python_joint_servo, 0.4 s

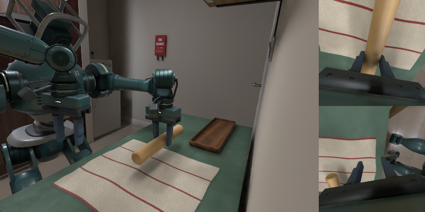R joints 133 28 -122 106 -55 73 -51, 411 -108 119, -1 0 -100, -92 -39 0, 48. L joints 87 27 -74 80 83 -104 -32, 536 142 69, 3 2 -100, -99 -12 -3, 39. Torso joints 242. Base. Camera 862 -298 330, -60 76 -25, 78 63 5
right.servo_j([2.324, 0.484, -2.137, 1.859, -0.955, 1.277, -0.882])
right.gripper.move(0.048)
left.servo_j([1.519, 0.479, -1.296, 1.399, 1.444, -1.809, -0.552])
left.gripper.move(0.039)
torso.move(0.242)
base.move(0.000, 0.000, 0.000)

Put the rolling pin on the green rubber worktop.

right.servo_j([2.284, 0.547, -2.216, 1.885, -1.040, 1.212, -0.677])
left.servo_j([1.525, 0.283, -1.351, 1.333, 1.467, -1.766, -0.411])
left.gripper.move(0.000)
torso.move(0.243)
